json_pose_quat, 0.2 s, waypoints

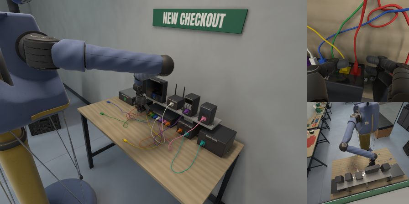R 768 -178 44, 22 -13 -97, 4 99 -13, 42, tips 0 -34 159, 15 30 160, -15 30 160. Base. Camera -146 -1050 787, 68 58 -45, 67 -74 6
{"arm": {"position": [0.768, -0.178, 0.044], "rotation": [0.114, 0.015, 0.991, -0.065], "gripper": 0.042, "thumb": [0.000, -0.034, 0.159], "index": [0.015, 0.030, 0.160], "middle": [-0.015, 0.030, 0.160]}, "base": [0.000, 0.000, 0.000]}

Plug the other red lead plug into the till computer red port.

{"arm": {"position": [0.756, -0.178, 0.062], "thumb": [0.000, -0.033, 0.158], "index": [0.015, 0.030, 0.159], "middle": [-0.015, 0.032, 0.160]}}
